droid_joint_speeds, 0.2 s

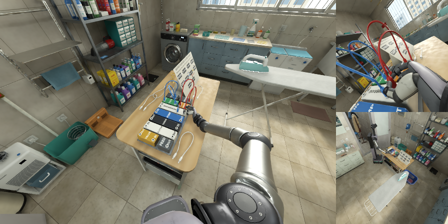R joints 58 61 82 71 -89 34 82, 622 -305 882, 68 73 -11, 73 -68 0, 2, tips 15 28 90, 15 49 91, 5 38 52, -9 36 47. Torso joints 794. Base. Head -18 48. Camera 126 -27 1465, 64 -21 -74, -31 -95 0

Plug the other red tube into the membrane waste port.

[-0.18, -0.24, -0.04, -0.37, -0.14, 0.46, 0.07, 1.00, 0.000, 0.000, 0.000, 0.000, 0.000, 0.000, 0.000, 0.000, 0.000, 0.000, 0.000, 0.000, 0.000, 0.000, 0.000, 0.00, 0.00, 0.00]
